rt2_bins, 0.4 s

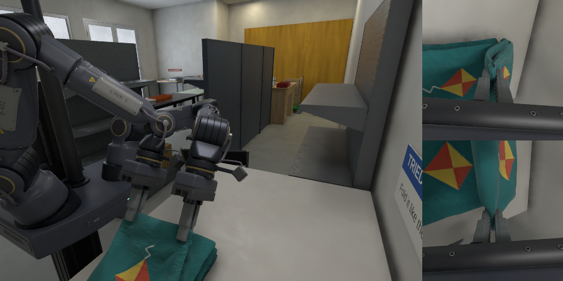R 398 -120 968, 0 -55 -83, 0 -83 55, 7. L 541 -118 969, 0 -56 -83, 0 -83 56, 8. Base. Camera 771 -420 1302, -45 83 -33, 89 46 -3

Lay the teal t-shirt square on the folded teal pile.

0 128 146 110 125 128 128 244 128 146 110 124 127 128 240 128 128 128
